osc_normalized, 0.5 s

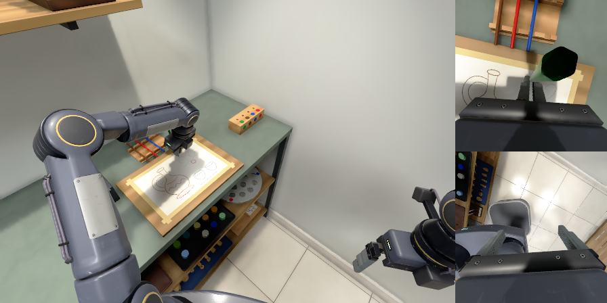R 241 -271 165, 0 0 -100, 0 -100 0, 110. L 581 324 45, 13 32 -94, 92 -39 0, 6. Base. Camera 51 16 628, 69 14 -71, 20 -98 0

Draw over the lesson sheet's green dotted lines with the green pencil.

[0.001, 0.002, 0.000, 0.000, 0.000, 0.000, -1.00, -0.015, -0.044, 0.034, 0.332, -0.137, -0.001, 1.00, 0.000, 0.000, 0.000]
